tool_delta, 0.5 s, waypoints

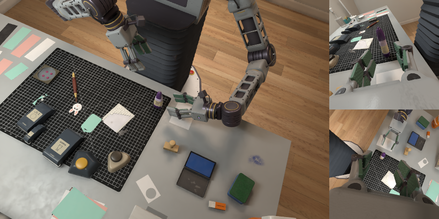R -22 654 582, 51 85 -13, -24 -1 -97, 70. L 124 855 526, -85 39 36, 39 -2 92, 60. Camera 929, 8 86 50, 100 -9 0

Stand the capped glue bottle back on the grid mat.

R499500500501499501500 L528501440500500500509
